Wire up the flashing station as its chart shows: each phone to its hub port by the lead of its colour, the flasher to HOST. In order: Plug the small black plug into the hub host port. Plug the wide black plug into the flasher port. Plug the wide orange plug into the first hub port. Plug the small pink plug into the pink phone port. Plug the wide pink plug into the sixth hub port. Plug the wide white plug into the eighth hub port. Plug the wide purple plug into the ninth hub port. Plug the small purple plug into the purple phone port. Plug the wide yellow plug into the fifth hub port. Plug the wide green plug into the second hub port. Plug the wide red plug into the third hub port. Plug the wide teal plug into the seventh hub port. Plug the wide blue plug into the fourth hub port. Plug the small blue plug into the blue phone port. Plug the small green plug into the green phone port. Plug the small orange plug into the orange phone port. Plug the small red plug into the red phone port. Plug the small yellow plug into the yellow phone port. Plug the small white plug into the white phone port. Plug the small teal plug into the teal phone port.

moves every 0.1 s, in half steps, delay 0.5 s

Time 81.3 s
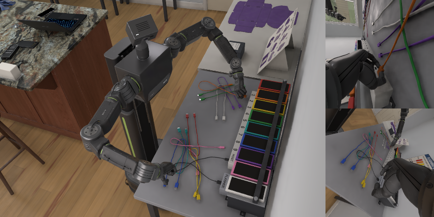C545 R474791435531594486540500592015t514520590i514559592m505536563r492534555l482533550e396748465 L585834593556575463554501584005t514473591i516449591m506462553r491463547l482464543e537761677

hold
hold
hold
hold
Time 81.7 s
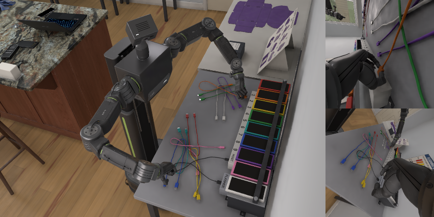C545 R474790435531594486540500592015t514520590i514559592m505536563r492534555l482533550e396748465 L585834593556575464554500584005t514473591i518449592m506462552r491464546l481464542e537761677

hold
hold
hold
L508498499497498500500t504487494m500501501r500500501l500501501
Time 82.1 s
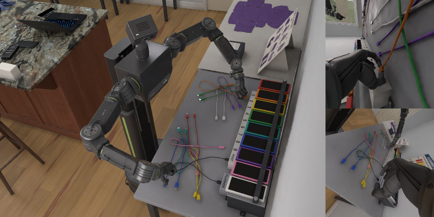C545 R474790435531594486540500592015t514520590i514559592m505536563r492534555l482533550e396748465 L585834593556575464554500584005t514473591i520450591m506461552r491464546l481464542e537761677

L516498500496496502500
L518498499
L513498500
L507500501500498500500
L504500501
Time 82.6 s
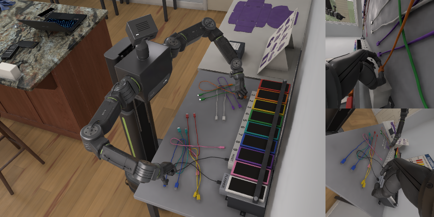C545 R474790435531594486540500592015t514520590i514559592m505536563r492534555l482533550e396748465 L586834593556574464554501584004t514473590i520450591m506462552r491464546l481464542e537761677

L503502502502496501500
L505502504502496504500
L502502504504492508500
L502500504507490511500
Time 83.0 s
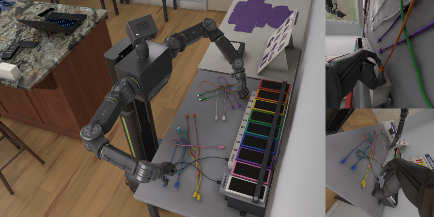C545 R474791435531594486540500592015t514520590i514559592m505536563r492534555l482533550e396748465 L588834592556574463553502585004t514473591i520450591m506462553r491464547l481465543e538762676

L501494498516486512500t505487494i498513492
L502490494523486510500t505485493i498514491
L506486492519488508500t505483490i500516489
L507488495510492503500t504480488i502518487
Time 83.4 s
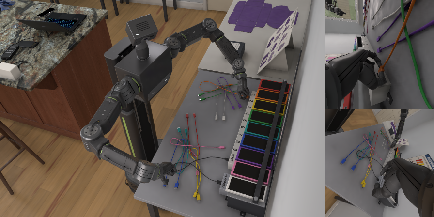C545 R474790435531594486540500592015t514520590i514559592m505536563r492534555l482533550e396748465 L589835593555576466551502586004t514473591i520450591m506462553r491464547l481465543e538762675

L507498498492496507500t503478486i503520485
L509508502479498511500t502476484i505521484
L509510502t502474482i506523482
L509506502
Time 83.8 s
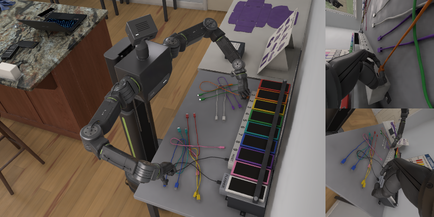C545 R473791435531594486540500592015t514520590i514559592m505536563r492534555l482533550e396748465 L589834592552582477545497589005t517473591i517449591m506462553r491464547l481465543e540760674

L508498499507500495500
L510492497519500489500
L511494499513500493500
L512500501502498497500
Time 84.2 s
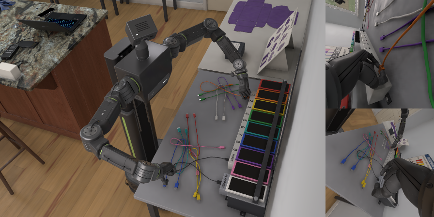C545 R473790435532594486540500592015t514520590i514559592m505536563r492534555l482533550e396748465 L589834591548583473543504590004t519472591i515449591m506462553r491464547l481465543e540761673

L509504502496498502500t499475482i506524481
hold
hold
hold
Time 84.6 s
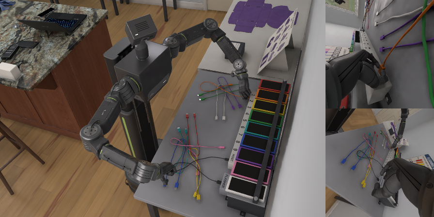C545 R473791435532594486540500592015t514520590i514559592m505536563r492534555l482533550e396748465 L590834591551583477544498590004t520472591i515449591m506462553r491464547l481465543e541761673

L509502502
hold
L510500503502504497500
L511500506508512496500t498476483
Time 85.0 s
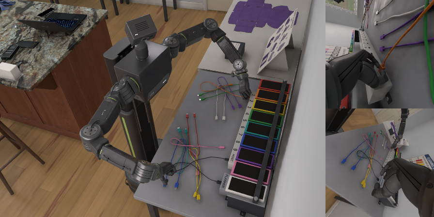C545 R473790435532594486540500592015t514520590i514559592m505536563r492534555l482533550e396748465 L590834591550583476543500590004t520472591i515448591m506462553r491464547l481465543e541761673

L511498506512516494500
L509496505518512494500e511488489
L510494503516506492500
hold
L508502503493500502500
L509508505466500514500
